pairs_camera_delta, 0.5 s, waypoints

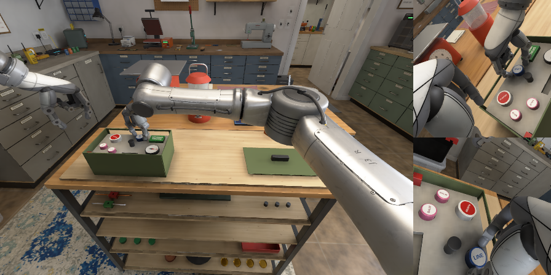R -238 -9 611, -1 81 59, -84 -33 43, 21, tips 14 25 134, 17 76 135, 7 48 68, -11 47 61. L -381 -52 502, -1 81 59, -52 50 -69, 32, tips 13 -18 134, 16 -84 135, 7 -47 80, -11 -43 72. Base. Head 3 36. Camera 1301, 0 -81 -59

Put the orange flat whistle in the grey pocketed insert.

R: position x=+19 y=-26 z=-13 rotation rx=-0.1 ry=+0.9 rz=+0.5 grip=+15 thumb thumb_x=-1 thumb_y=-11 thumb_z=+0 index index_x=-1 index_y=+12 index_z=+0 middle middle_x=+0 middle_y=-1 middle_z=+11 ring ring_x=+0 ring_y=-3 ring_z=+10 | L: position x=+0 y=+0 z=+0 grip=-1 thumb thumb_x=+0 thumb_y=+0 thumb_z=+0 middle middle_x=+0 middle_y=+0 middle_z=+0 ring ring_x=+0 ring_y=+0 ring_z=+0 | base forward=+0 left=+0 turn_left=+0.0
